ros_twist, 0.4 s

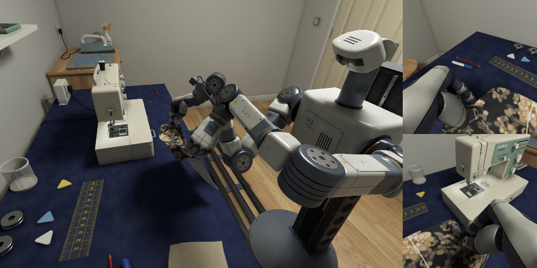R 577 -251 211, 44 29 -85, 55 -84 0, 0, tips 16 36 126, 17 52 126, 6 44 68, -10 41 60, -21 40 55. L 576 -70 210, 43 -30 -85, -57 -82 0, 1, tips 16 -29 124, 18 -46 124, 6 -44 64, -10 -42 57, -21 -41 53. Base. Camera 721 462 638, -29 -79 -54, -95 32 5

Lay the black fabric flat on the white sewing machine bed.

right_twist: {linear: {x: 0.000, y: 0.000, z: 0.000}, angular: {x: 0.00, y: 0.00, z: 0.00}}
right_gripper: {position: 0.000}
right_thumb: {thumb_x: 0.000, thumb_y: 0.000, thumb_z: 0.000}
right_index: {index_x: 0.000, index_y: 0.000, index_z: 0.000}
right_middle: {middle_x: 0.000, middle_y: 0.000, middle_z: 0.000}
right_ring: {ring_x: 0.000, ring_y: 0.000, ring_z: 0.000}
right_little: {little_x: 0.000, little_y: 0.000, little_z: 0.000}
left_twist: {linear: {x: 0.000, y: 0.000, z: 0.000}, angular: {x: 0.00, y: 0.00, z: 0.00}}
left_gripper: {position: 0.000}
left_thumb: {thumb_x: 0.000, thumb_y: 0.000, thumb_z: 0.000}
left_index: {index_x: 0.000, index_y: 0.000, index_z: 0.000}
left_middle: {middle_x: 0.000, middle_y: 0.000, middle_z: 0.000}
left_ring: {ring_x: 0.000, ring_y: 0.000, ring_z: 0.000}
left_little: {little_x: 0.000, little_y: 0.000, little_z: 0.000}
cmd_vel: {linear: {x: 0.000, y: -0.273}, angular: {z: 0.003}}
